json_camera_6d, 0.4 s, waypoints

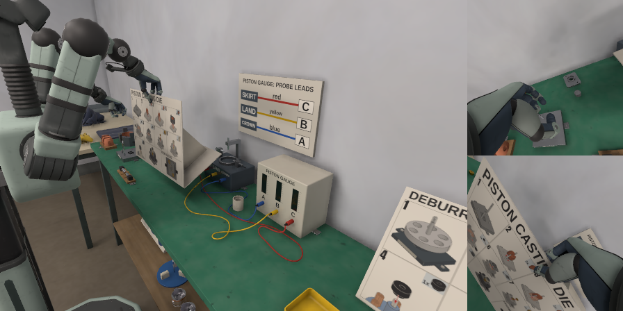R -303 -208 953, 6 91 40, 61 -35 71, 0, tips 13 32 104, 18 42 105, 4 40 103, -10 39 101. L -571 -194 1291, 30 93 21, -47 33 -82, 12, tips 14 -22 90, 14 -57 91, 6 -36 62, -8 -34 55. Base. Camera 570, 0 -93 -38
{"right": {"position": [-0.303, -0.208, 0.953], "rotation": [-0.792, -0.202, 0.577, 0.608, -0.355, 0.710], "gripper": 0.000, "thumb": [0.013, 0.032, 0.104], "index": [0.018, 0.042, 0.105], "middle": [0.004, 0.040, 0.103], "ring": [-0.010, 0.039, 0.101]}, "left": {"position": [-0.571, -0.194, 1.291], "rotation": [0.831, -0.151, -0.535, -0.467, 0.335, -0.819], "gripper": 0.012, "thumb": [0.014, -0.022, 0.090], "index": [0.014, -0.057, 0.091], "middle": [0.006, -0.036, 0.062], "ring": [-0.008, -0.034, 0.055]}, "base": [0.000, 0.000, 0.000]}

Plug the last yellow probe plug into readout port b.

{"right": {"position": [-0.326, -0.178, 0.994], "rotation": [-0.792, -0.203, 0.575, 0.607, -0.358, 0.709], "gripper": 0.000, "thumb": [0.015, 0.071, 0.078], "index": [0.015, 0.019, 0.094], "middle": [0.005, 0.024, 0.090], "ring": [-0.010, 0.036, 0.100]}, "left": {"position": [-0.572, -0.194, 1.291], "rotation": [0.831, -0.149, -0.535, -0.467, 0.335, -0.818], "gripper": 0.012, "thumb": [0.014, -0.022, 0.090], "index": [0.014, -0.057, 0.091], "middle": [0.006, -0.036, 0.063], "ring": [-0.008, -0.034, 0.056]}, "base": [0.000, 0.000, 0.000]}
